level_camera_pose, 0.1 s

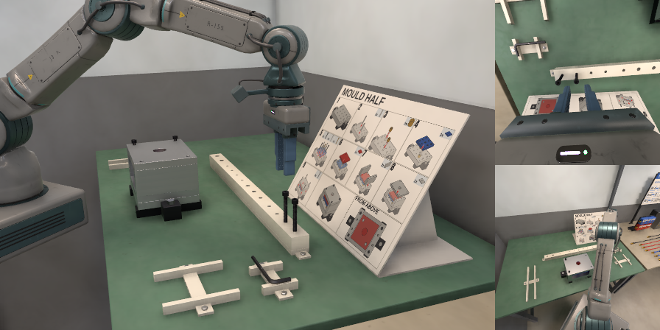R 65 263 861, 0 100 0, -32 0 95, 27. Base. Camera 1263, -1 29 96, 100 3 0
R516566465500600500468500595027 B500500500

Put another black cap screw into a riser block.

R517570465500600500468500595027
